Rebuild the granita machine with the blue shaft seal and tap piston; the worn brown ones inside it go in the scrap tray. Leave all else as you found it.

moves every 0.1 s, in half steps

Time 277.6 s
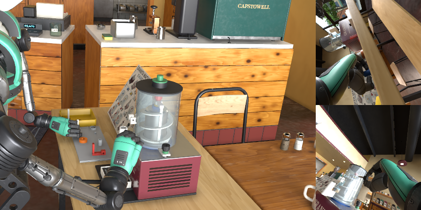C521 R490629511527514595504401514002t515536624i516560625m507545562r490543556l478542551e431594422 L427692653574530560436505576010t516472606i518438608m506456567r490458559l479460554e358596657

Li499492500m500501504r500501503l500500502
Lt500502500i499494500m500501505r500502503l500500503
Lm500500505r500502503
Lm500500503r500501503
L495496497m500500502l500500502
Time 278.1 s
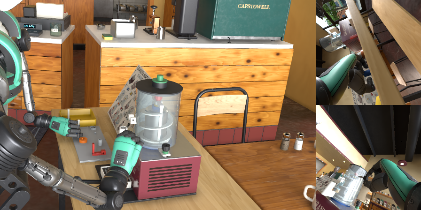C521 R490629511527514595504401514002t515536624i516560625m507545562r490543556l478542551e431594422 L426692653574530560436505576017t516476606i517430608m506456573r490460564l478460557e358596657

L490492494
L486486489r500499501
L484480488l500501501
L483468486
L481458485r500500501
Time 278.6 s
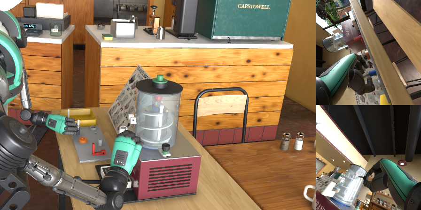C521 R490629511527514595504401514002t515536624i516560625m507545562r490543556l478542551e431594422 L423688650574530560435505576017t516476606i517430608m506457574r490460566l478460559e354593658

L486456489493502507500
L492454495486502515500l501500500
L497450498482502521500
L498446499478502527500
L500442500475504529500
